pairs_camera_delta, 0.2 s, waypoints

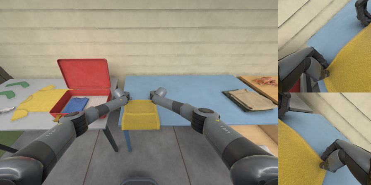R 128 68 909, -1 71 71, -19 -70 69, 7, tips 16 33 124, 24 56 125, 6 56 125, -13 57 121. L -115 75 903, 2 71 71, -16 70 -70, 8, tips 16 -31 123, 24 -55 125, 6 -57 125, -13 -54 121. Base. Head 0 43. Camera 1507, 0 -73 -68

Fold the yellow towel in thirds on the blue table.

R: position x=+2 y=+7 z=+1 rotation rx=-0.9 ry=+0.3 rz=+0.2 grip=-6 thumb thumb_x=+1 thumb_y=+10 thumb_z=-2 index index_x=-1 index_y=-8 index_z=-1 middle middle_x=+0 middle_y=-8 middle_z=-1 ring ring_x=+1 ring_y=-9 ring_z=+0 | L: position x=-2 y=+6 z=+1 rotation rx=+0.4 ry=+0.0 rz=-0.1 grip=-8 thumb thumb_x=+1 thumb_y=-7 thumb_z=+0 index index_x=-1 index_y=+6 index_z=+0 middle middle_x=+0 middle_y=+8 middle_z=+0 ring ring_x=+0 ring_y=+7 ring_z=+0 | base forward=+0 left=+0 turn_left=+0.0
